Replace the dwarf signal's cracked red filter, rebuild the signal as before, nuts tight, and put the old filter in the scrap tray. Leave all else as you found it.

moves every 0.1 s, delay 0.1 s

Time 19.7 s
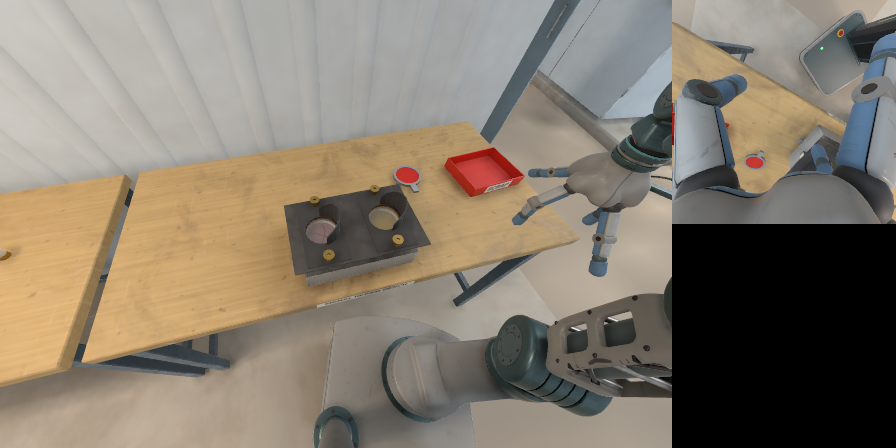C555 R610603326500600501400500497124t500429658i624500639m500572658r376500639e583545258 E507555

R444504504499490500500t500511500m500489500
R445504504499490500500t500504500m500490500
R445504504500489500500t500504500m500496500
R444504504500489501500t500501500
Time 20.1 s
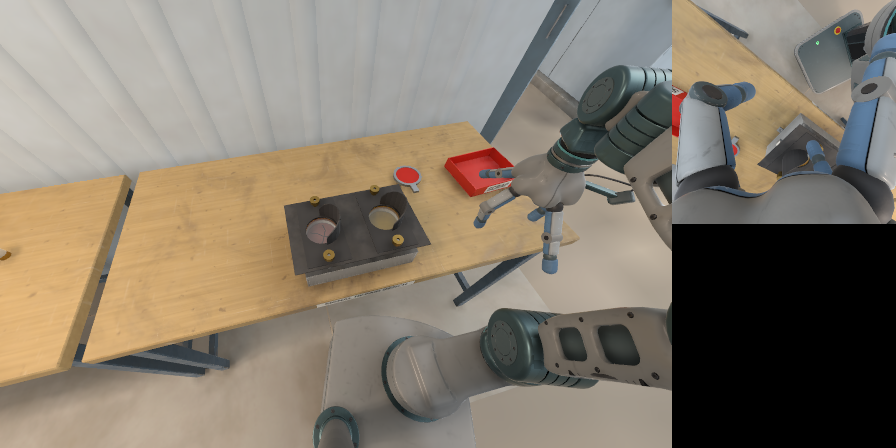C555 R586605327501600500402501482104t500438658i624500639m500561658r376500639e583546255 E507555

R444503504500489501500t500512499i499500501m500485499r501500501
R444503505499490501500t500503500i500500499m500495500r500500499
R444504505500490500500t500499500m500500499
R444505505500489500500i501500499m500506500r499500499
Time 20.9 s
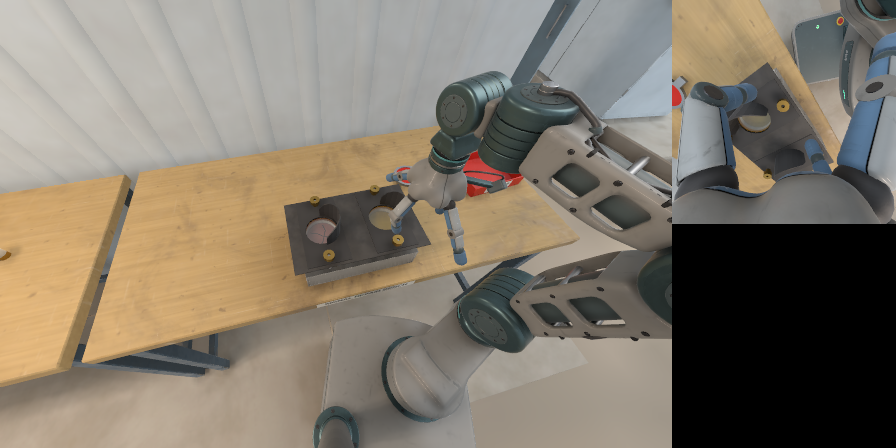C555 R541609330501600500411501454100t500441658i624500638m500559658r376500638e583546272 E507555

hold
R499500501
R501500500
Rt500502500m500498500
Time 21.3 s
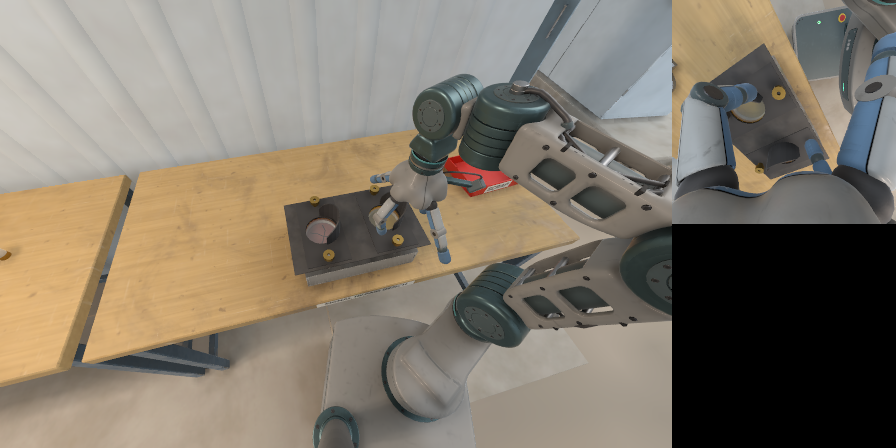C555 R537610331500600500412500452100t500441658i624500638m500559658r376500638e582546274 E507555

R500490500t500512500m500488500
R500476500
R500477500t500512500m500488500
R500489500t500512500m500488500
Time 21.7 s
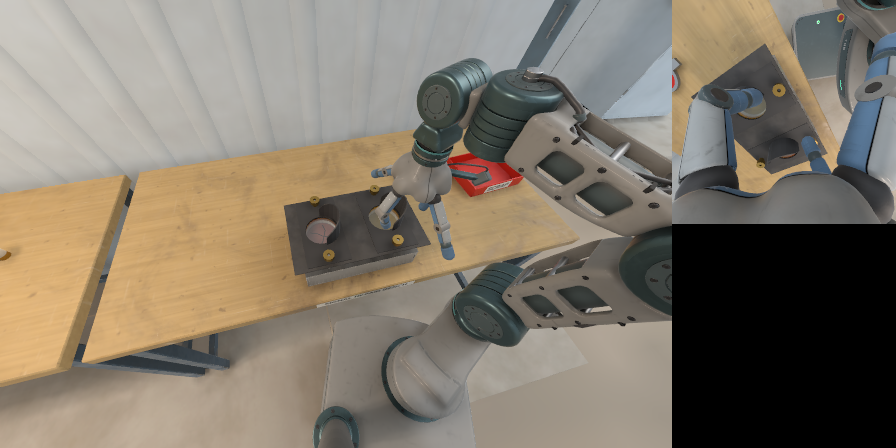C555 R537603331500600500412500452080t500451658i624500638m500550658r376500638e582546274 E507555

Rt500512500m500488500
Rt500502499m500497499
Rt500513496i497500503m500480494r503500503
Rt500502499i499500500m500496499r501500500
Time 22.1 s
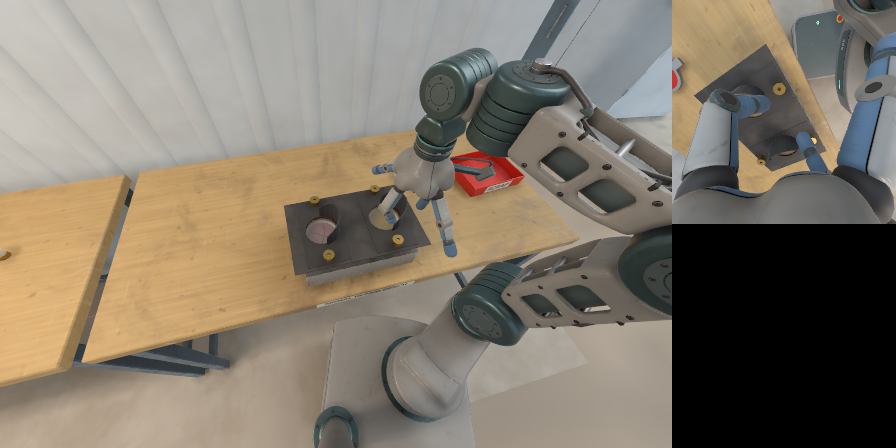C555 R537602331500600500412500452057t500462657i624500638m500538657r376500638e581546274 E507555

R500502501t500516495i497500503m500477492r503500503
R500512502t500498502i501500499m500504502r499500499
R502528504t500507498i499500500m500488496r501500500
R505542505500499501500t500493503i502500498m500510504r498500498
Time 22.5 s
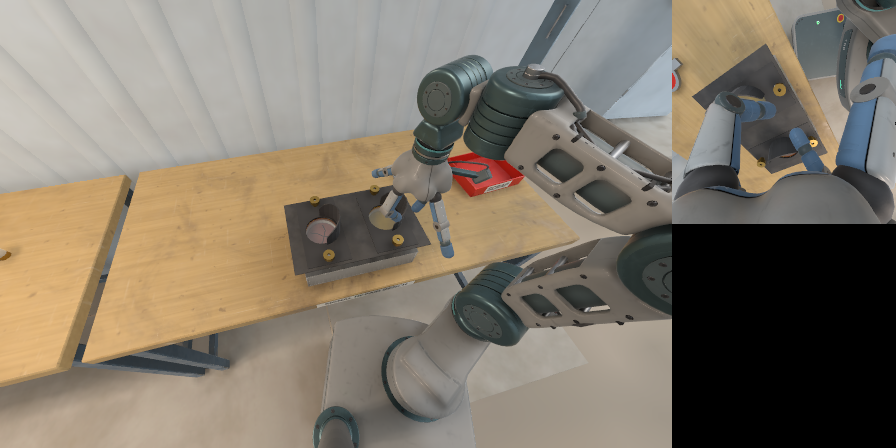C555 R537608331500600500412500452038t500470655i623500639m500527654r377500639e581546274 E507555

R508545504
R508535502500500500500m500510504
R505518501
R502506500
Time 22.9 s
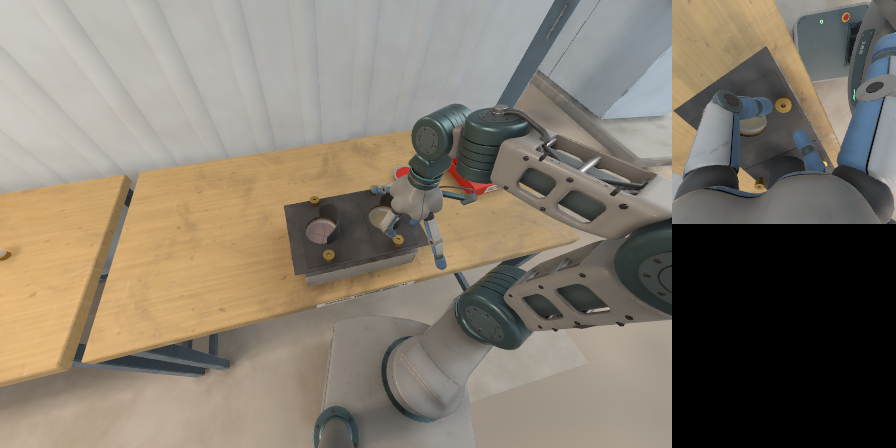C555 R540622333500600499413500451049t500466657i624500638m500534657r376500638e581546274 E507555

hold
hold
R500502500
R499513500
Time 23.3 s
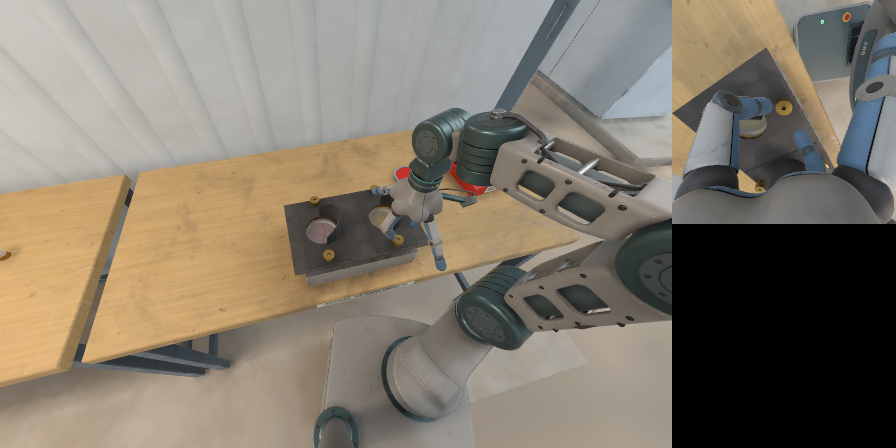C555 R540623333500600500413500451050t500466657i624500638m500534658r376500638e581546274 E507555

R499525500
R499530500
R496528500
R482517501
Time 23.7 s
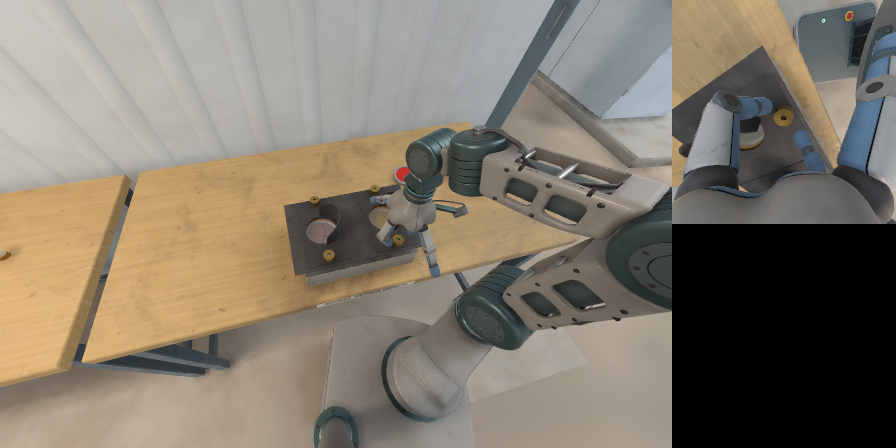C555 R539634333500600499413500451050t500466657i624500638m500534658r376500638e578545277 E507555

R467505501
R466500496
R474500489
R490500481t500507499
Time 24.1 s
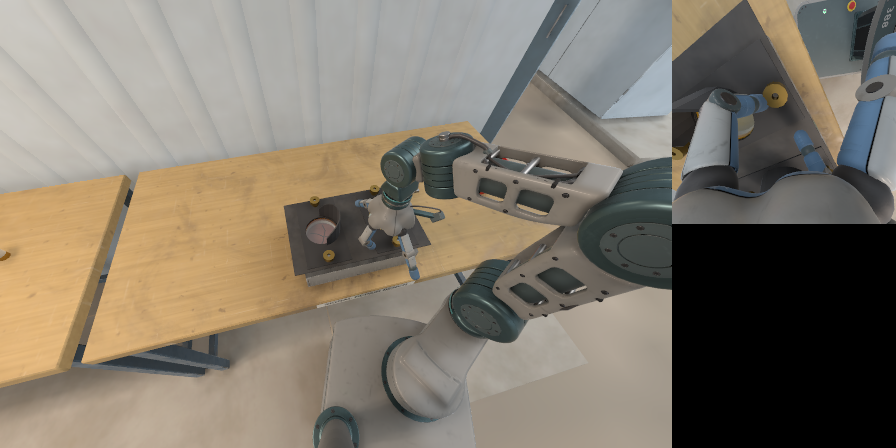C555 R527636331500600500413500451053t500463658i624500638m500534658r376500638e575545283 E507555

R505499479500500500500
R519499483t500503500
R528500488
R531501498t500494502
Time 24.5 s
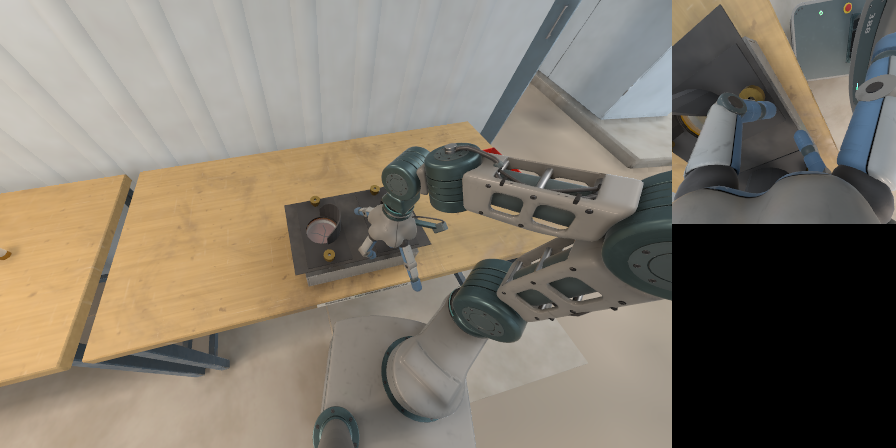C555 R532635325500600501413500450040t500476655i624500638m500534658r376500638e581546277 E507555

R526501509t500489503
R511501518t500488504
R496500520t500491502
R483499517t500498500
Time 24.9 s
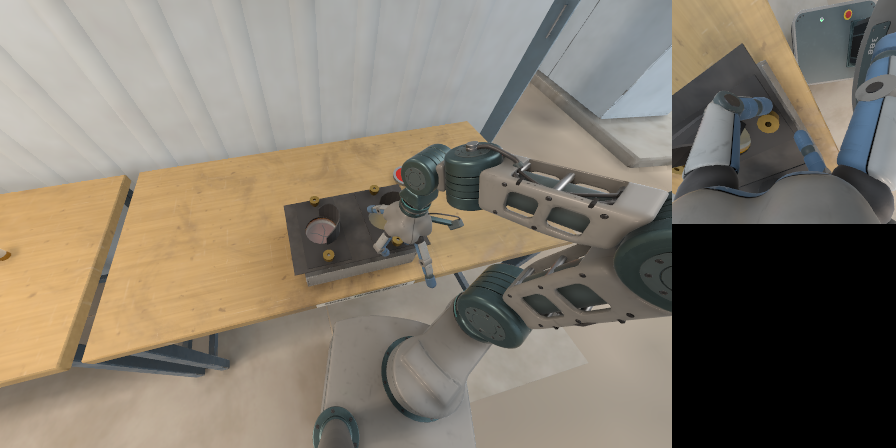C555 R537636330500600500413500451053t500463659i624500638m500534658r376500638e579545277 E507555

R474499511
R473500501t500505499
R477500491t500508498
R490499482t500509498
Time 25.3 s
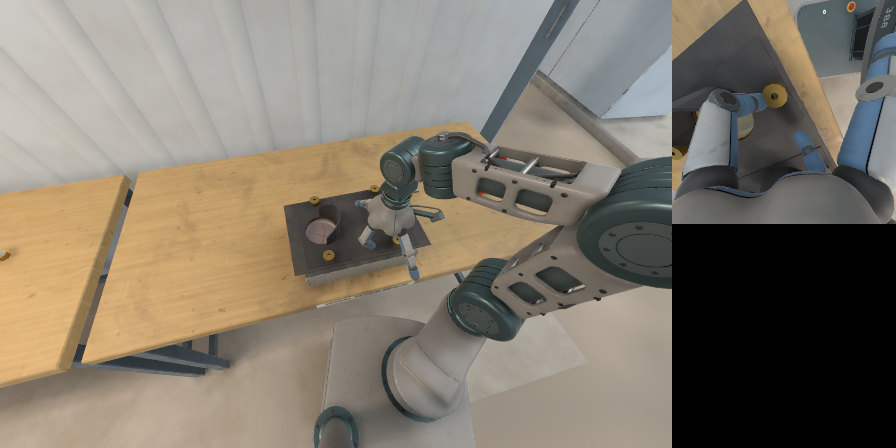C555 R527636331500600500413500451053t500462658i624500638m500534658r376500638e575545283 E507555

R505499478t500507498
R519500481
R529501487
R531501498t500494502
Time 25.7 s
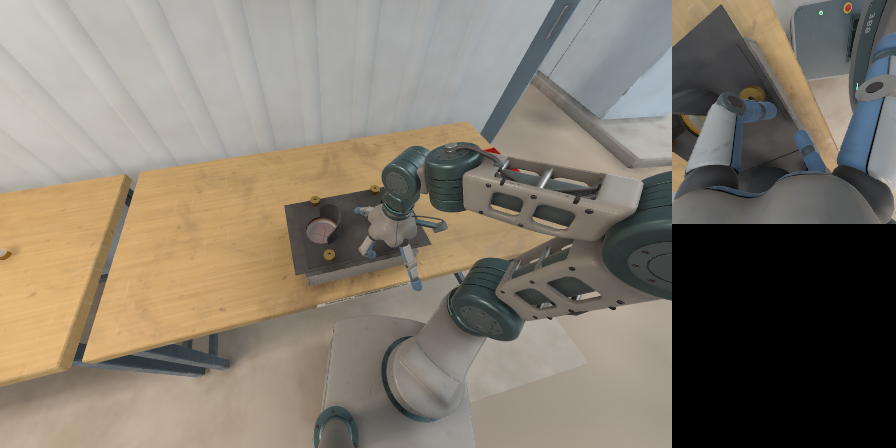C555 R532635325500600500413500450039t500476654i624500638m500534658r376500638e581546277 E507555

R526501508t500489504
R511501518t500487505
R496501520t500490503
R482500516t500497501
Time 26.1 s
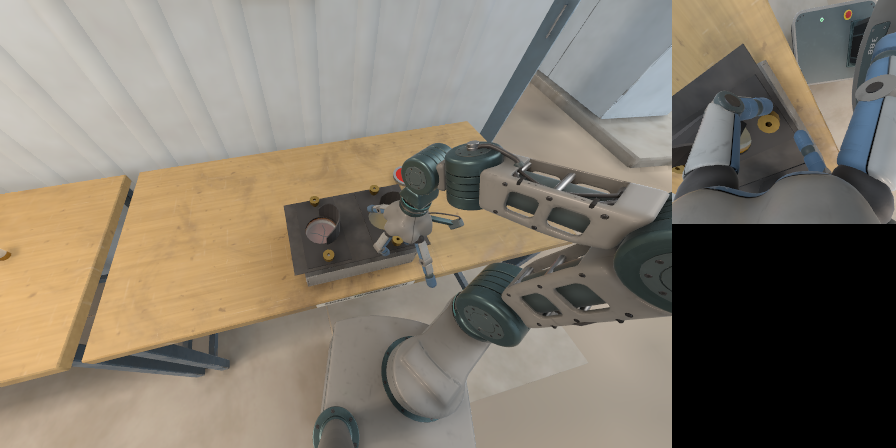C555 R538636329500600500413500451050t500465658i624500638m500534658r376500638e581546275 E507555

R474500510t500501499
R473500501t500504499
R477500491t500508498
R490499482t500509498
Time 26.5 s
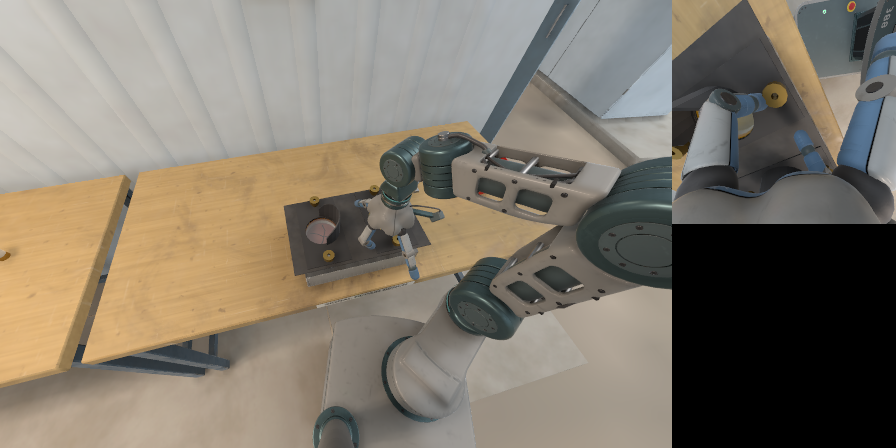C555 R527636331500600500413500451054t500462658i624500638m500534658r376500638e575545283 E507555

R505499478t500507498
R520500481
R529501487
R531501497t500494502
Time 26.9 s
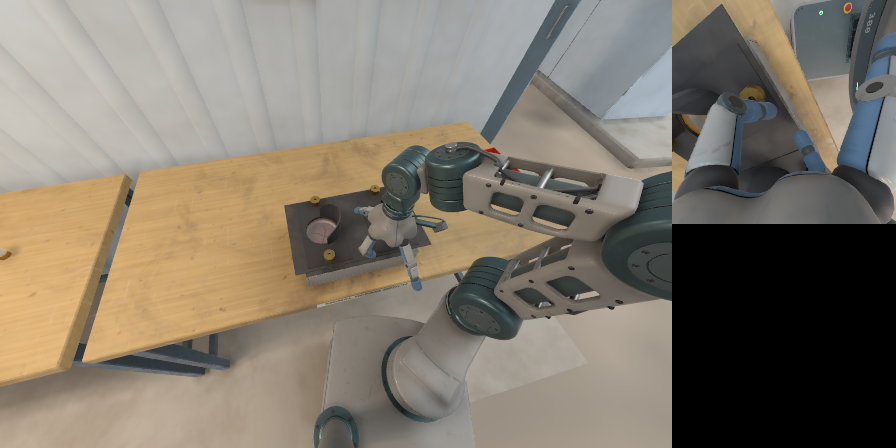C555 R531635325500600501413500450040t500476654i624500638m500534658r376500638e579546279 E507555

R526501508t500489504
R512501518t500486504
R497501520t500489503
R483500516t500496501
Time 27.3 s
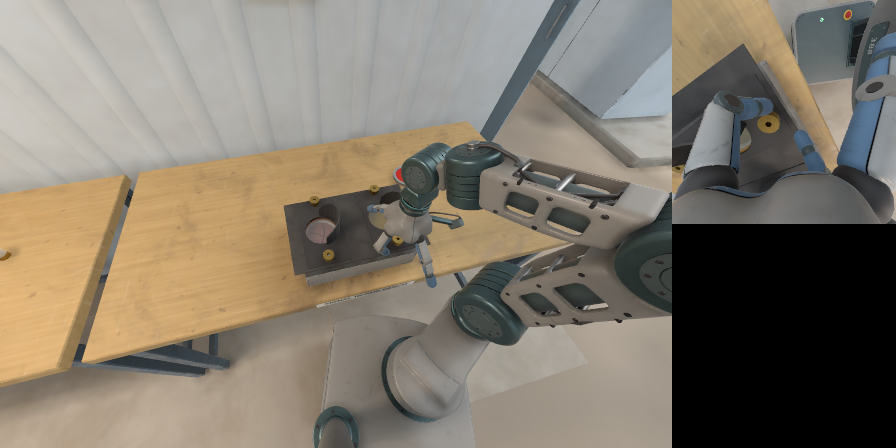C555 R537635330500600500413500451052t500463658i624500638m500534658r376500638e579546277 E507555

R474500510t500501500
R473500501
R477500491t500508499
R490500482t500509498
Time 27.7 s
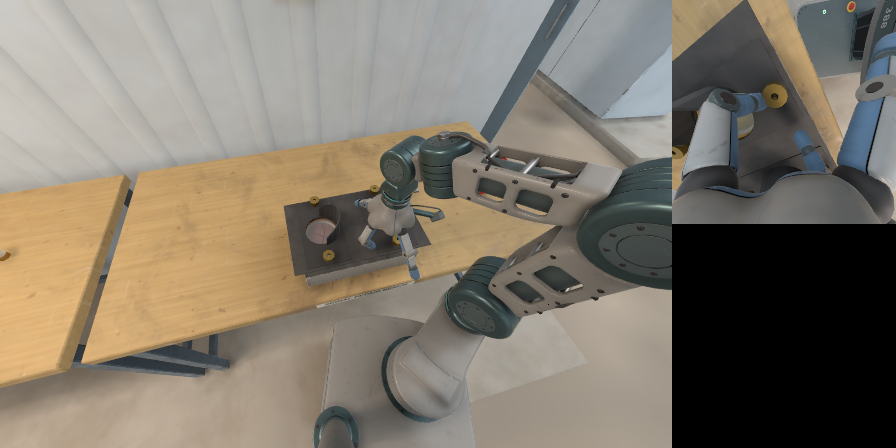C555 R527635331500600500413500451054t500461659i624500638m500534658r376500638e575545283 E507555

R505500478t500507498
R520500481t500504499
R529500486t500499500
R531501497t500493502
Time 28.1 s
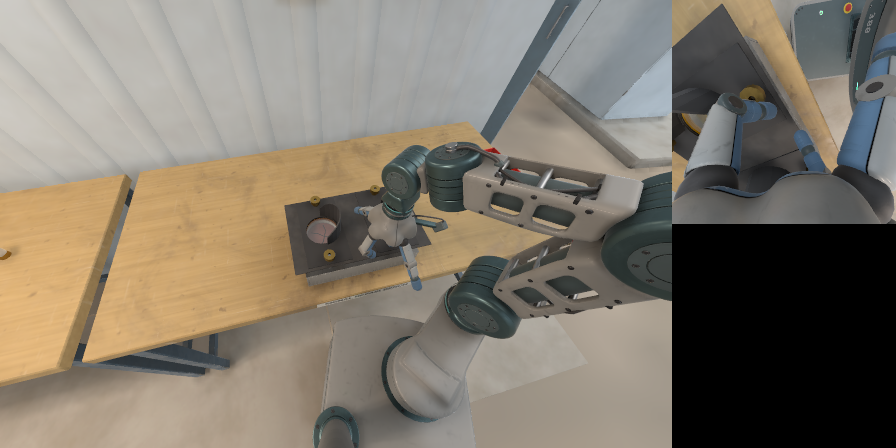C555 R532635325500600500413500450039t500477654i624500638m500534658r376500638e581546277 E507555

R526502508t500489504
R512501518t500486505
R499500520t500490503
R495500512t500497501
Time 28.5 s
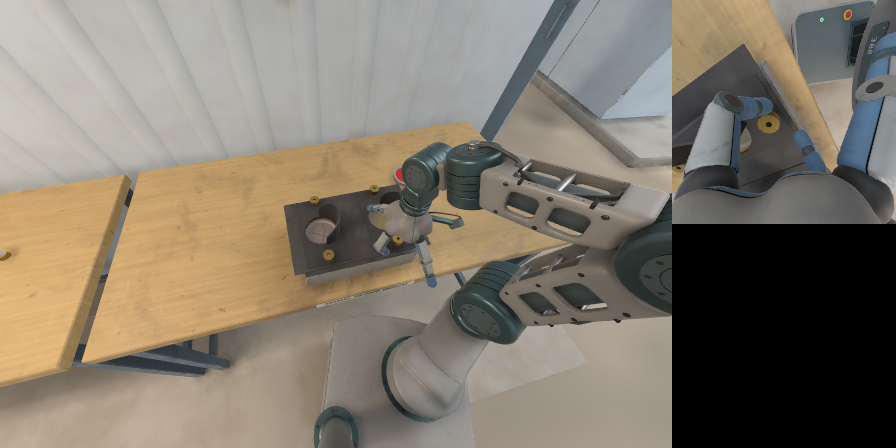C555 R538635330500600500413500451052t500463658i624500638m500534658r376500638e579546276 E507555

Rt500501499
R500500500t500503499
hold
R498500501
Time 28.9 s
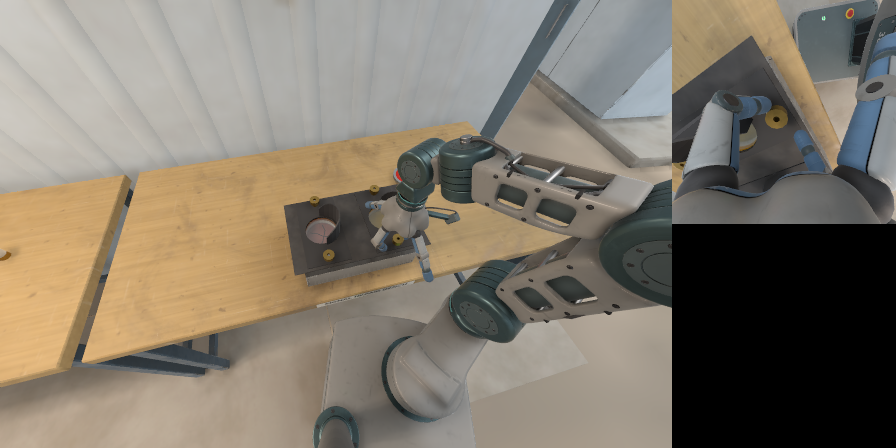C555 R537635331500600500413500451051t500464658i624500638m500534658r376500638e578546278 E507555

R488500503
R476500506t500502500
R472500501t500504499
R476501490t500507498
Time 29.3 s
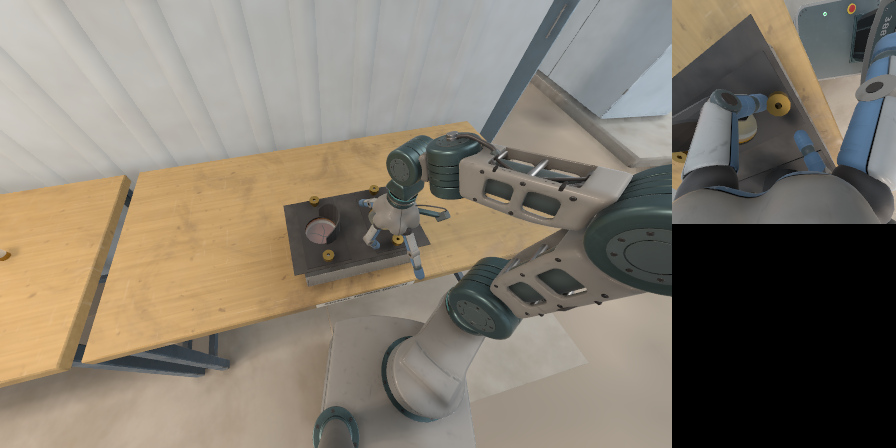C555 R531635333500600500413500451054t500461659i624500638m500534658r376500638e576545281 E507555

R491500482t500505498
R505500481
R519500483
R528501488t500497502
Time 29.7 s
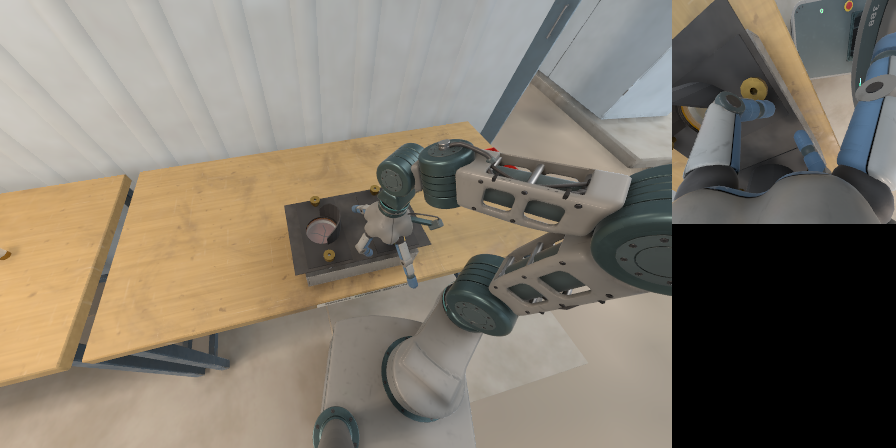C555 R529635325500600501413501451042t500474654i624500638m500534658r376500638e580546279 E507555

R530501499t500492503
R525501510t500489504
R510501517t500492502
R499500519t500497501
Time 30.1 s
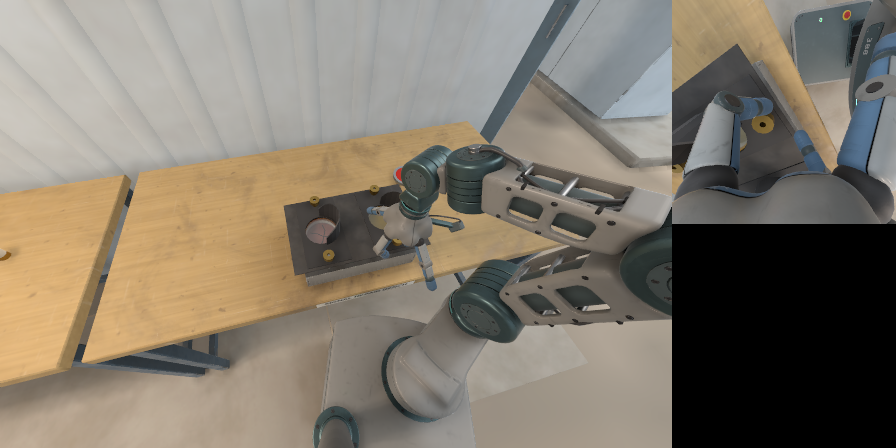C555 R538635328500600500413500451051t500465658i624500638m500534658r376500638e581546275 E507555

R500500516t500501500
R507500510
R508500504
hold
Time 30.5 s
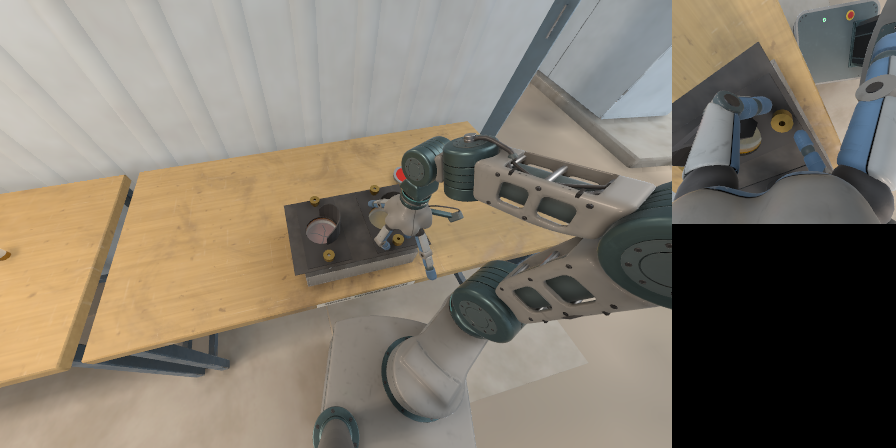C555 R540635333500600500413500451050t500465658i624500638m500534658r376500638e578546277 E507555

hold
Rt500507500m500494500
Rt500513500m500488500
Rt500513500m500488500
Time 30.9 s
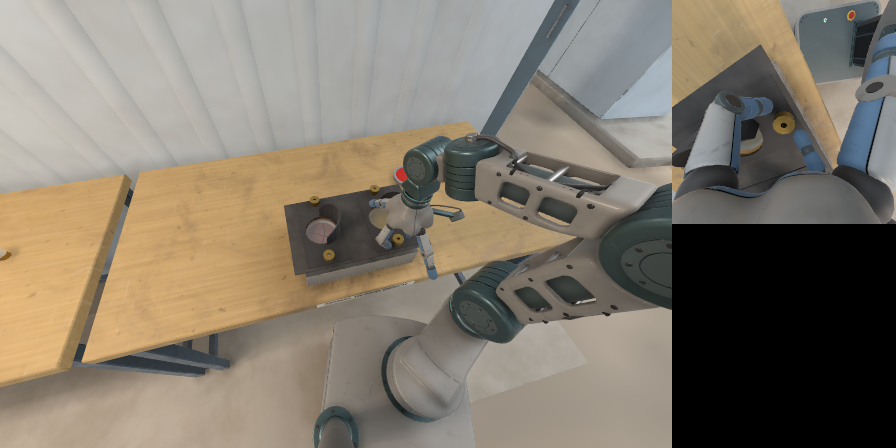C555 R540635333500600500413500451040t500471658i624500638m500530658r376500638e578546277 E507555

Rt500503499i499500501m500496499r501500501
Rt500507497i496500504m500490496r504500504
Rt500511495i493500506m500484493r507500506
Rt500513494m500481491
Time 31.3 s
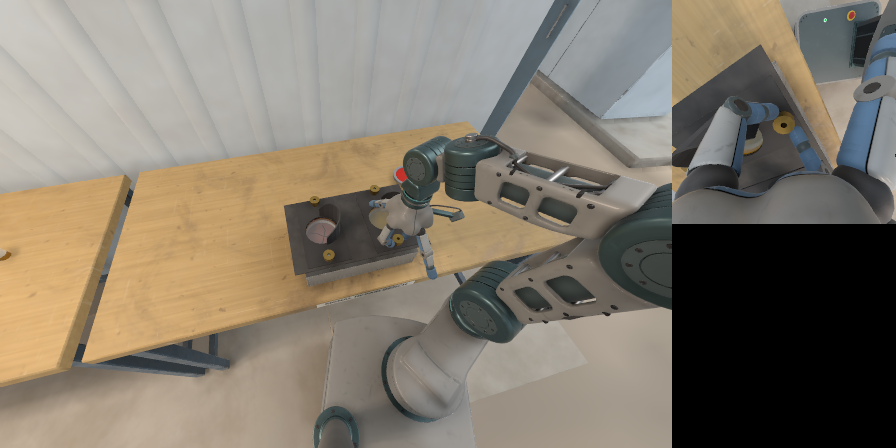C555 R540635333500600500413500451024t500479657i621500641m500522656r379500641e578546277 E507555

R500499500t500511495i493500505m500483492r507500505
Ri493500505r507500505
Ri493500505r507500505
Ri493500505r507500505
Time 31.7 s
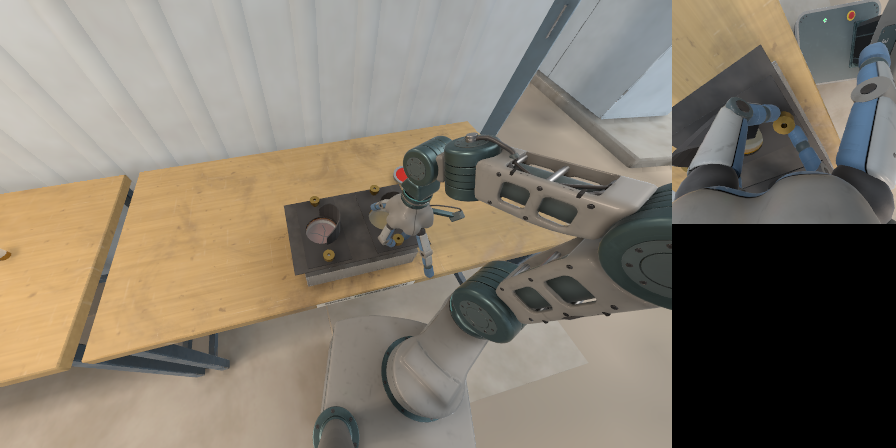C555 R540635333500600500413500451023t500480656i613500647m500521656r387500647e578546277 E507555

Ri493500505r507500505
Ri493500504r507500504
R500498500i493500504r507500504
R500489500i494500504r506500504
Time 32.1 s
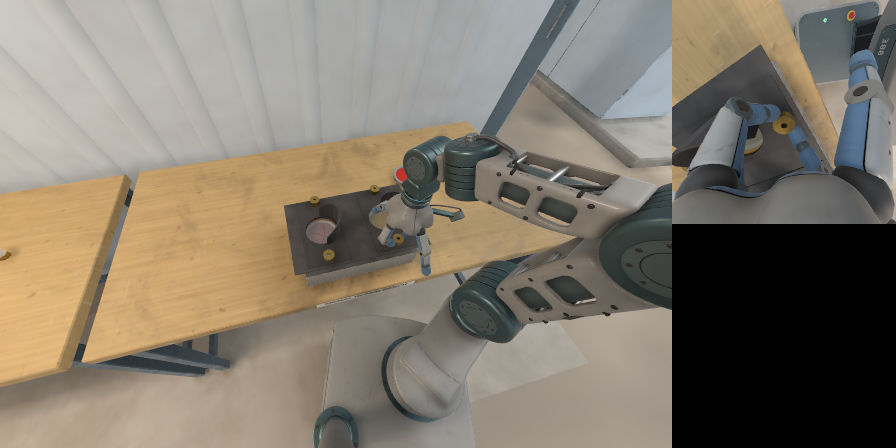C555 R540635333500600500413500451023t500480656i606500652m500521656r394500652e578546277 E507555

R498478499i493500503r507500503
R488472496
R475471493500499500500i499500500m500483492r501500500
R462473490500498500500i498500501r502500501
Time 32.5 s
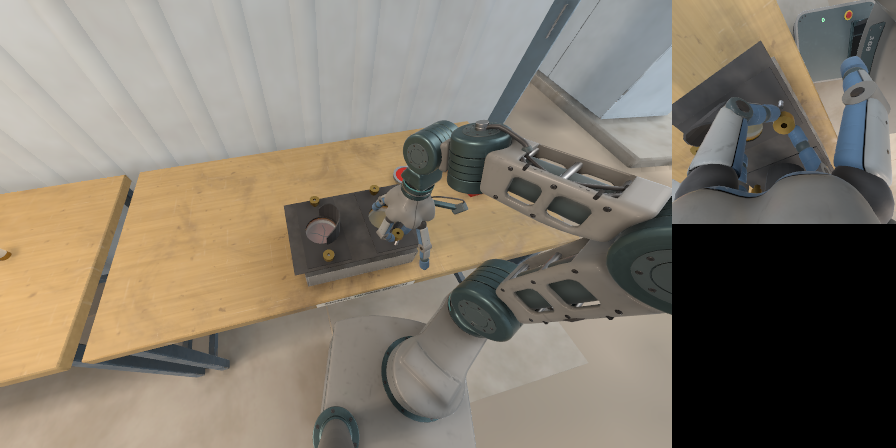C555 R535624331500600500413500451023t500480656i598500655m500521656r402500655e580546276 E507555

R455476488500497500500
R451481487
R450487486499498500500
R449494486499497500500
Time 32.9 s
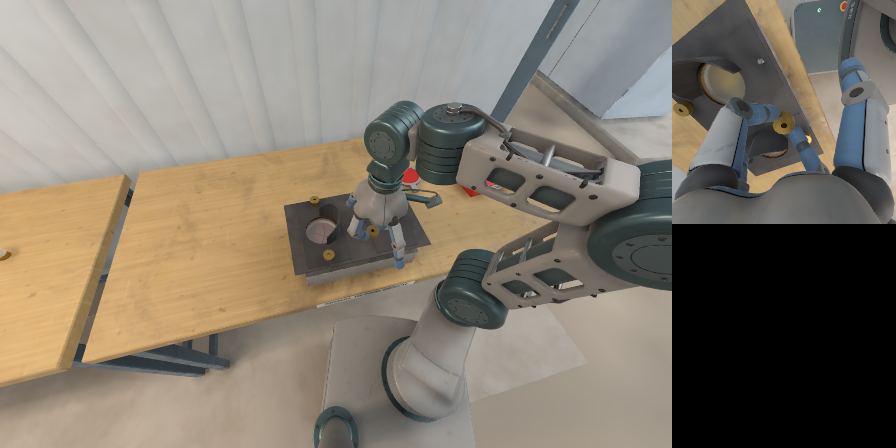C555 R515616325500600500415501448023t500480656i597500656m500521656r403500656e574546285 E507555

R448498485500497500500
R447499485500498501500
R447500485500497501500
R448500486
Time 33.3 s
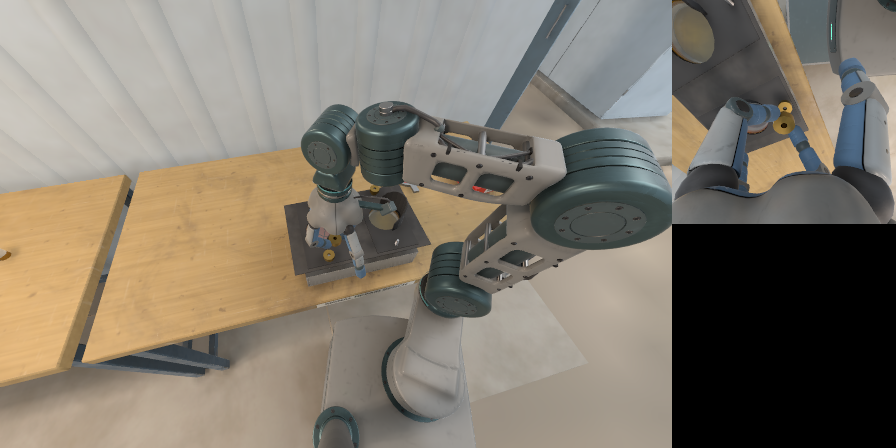C555 R492615319501600501417501445023t500480656i597500656m500521656r403500656e560545294 E507555

R448500486500497501500
R448500485
R449502485500498500500
R454509487500498500500
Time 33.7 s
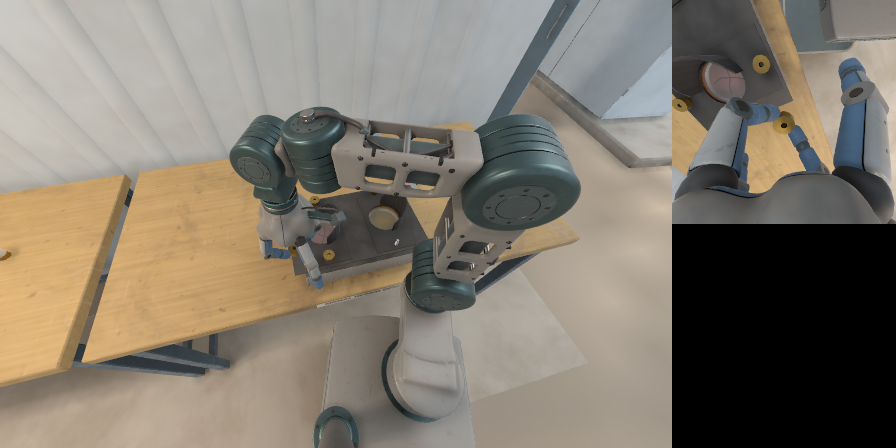C555 R470616313501600500419501442023t500480656i597500656m500521656r403500656e540545299 E507555

R462519490500498501500
R473532493500498501500
R481543495
R486550496e480510503
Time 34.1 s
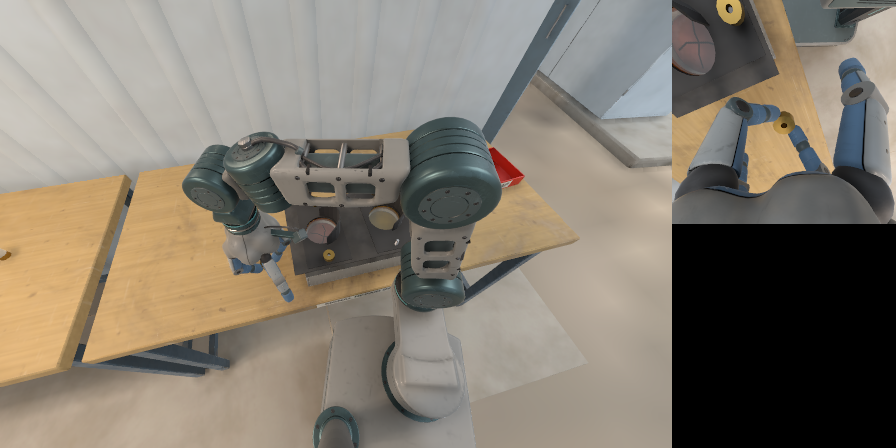C555 R458626309501600500420501440023t500480656i597500656m500521656r403500656e529547300 E507555

R488552496500499501500e478512502
R490553497e476512502
R489552497e475513503
R491548498e476514502
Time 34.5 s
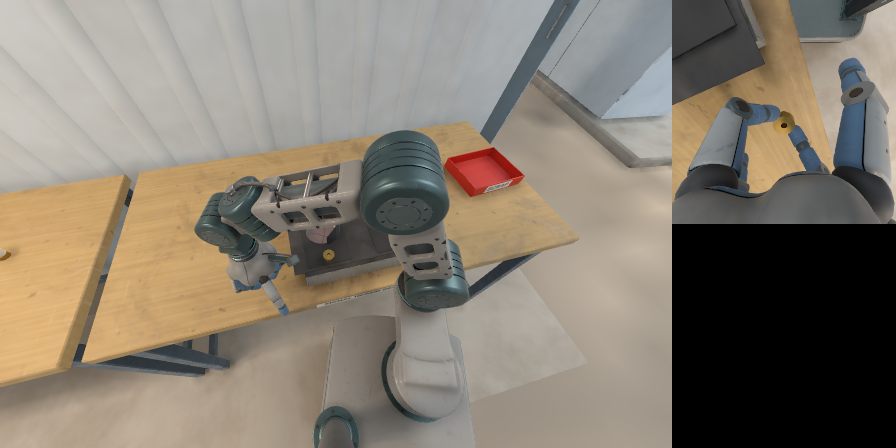C555 R452650307501600500420501439023t500480656i597500656m500521656r403500656e515553301 E507555

R494541498e481513502
R497527499
R500515500
hold
